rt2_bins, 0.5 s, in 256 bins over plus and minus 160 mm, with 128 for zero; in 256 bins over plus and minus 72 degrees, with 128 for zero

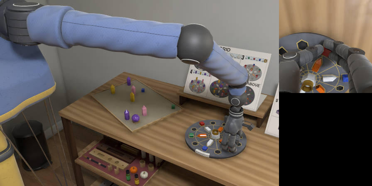R 667 -740 38, -1 1 -100, -100 1 1, 5, tips 0 -16 176, 15 4 176, -15 19 178. Base. Camera -411 -1238 981, 62 62 -48, 68 -73 -7

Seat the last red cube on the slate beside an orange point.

0 128 128 128 128 128 128 233 128 121 129 128 132 128 128 138 130 128 128 128
